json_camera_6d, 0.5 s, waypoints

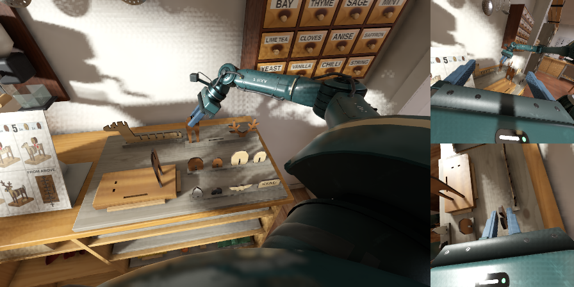R -86 -82 664, -64 62 45, -17 -68 71, 20. L -490 69 305, 69 -57 45, 72 47 -50, 110. Base. Head -40 44. Camera 540, 0 -72 -69
{"right": {"position": [-0.086, -0.082, 0.664], "rotation": [-0.752, -0.378, -0.539, -0.166, -0.684, 0.711], "gripper": 0.020}, "left": {"position": [-0.490, 0.069, 0.305], "rotation": [-0.075, -0.672, -0.737, 0.724, 0.472, -0.503], "gripper": 0.110}, "base": [0.000, 0.000, 0.000], "head": [-0.694, 0.761]}

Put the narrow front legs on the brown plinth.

{"right": {"position": [-0.086, -0.066, 0.678], "rotation": [-0.752, -0.379, -0.539, -0.165, -0.684, 0.710], "gripper": 0.020}, "left": {"position": [-0.490, 0.069, 0.305], "rotation": [-0.075, -0.671, -0.737, 0.724, 0.472, -0.503], "gripper": 0.110}, "base": [0.000, 0.000, 0.000], "head": [-0.693, 0.761]}
